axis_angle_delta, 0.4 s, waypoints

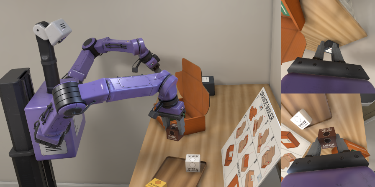R 537 -241 124, 13 19 -97, -82 57 0, 49. L 532 294 160, 52 15 -84, -27 96 0, 27. Base. Camera 440 -1428 742, -1 93 -36, 100 -2 -10

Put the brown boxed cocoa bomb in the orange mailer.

right position: 4.9 16.0 1.6; rotation: 0.00 -0.02 -1.00 27.8; gripper: 4.4
left position: 0.0 0.0 0.0; rotation: -0.90 -0.11 -0.41 0.1
base: 0.0 0.0 0.0
